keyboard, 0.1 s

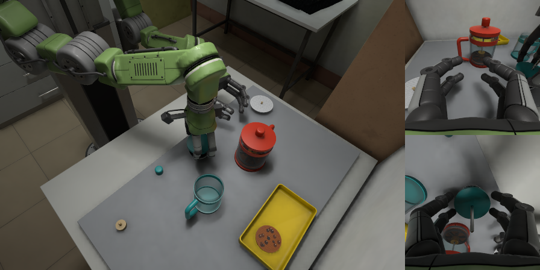R 10 536 364, 0 100 0, -26 0 97, 68, tips 19 -42 146, 18 42 146, -18 42 146, -18 -42 146. L 117 515 468, 53 24 -81, -84 0 -55, 36, tips 18 26 146, 18 -26 146, -18 -25 146, -18 26 146. Base. Camera 600, 3 81 59, 100 -4 0

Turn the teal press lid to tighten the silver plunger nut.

R> r2
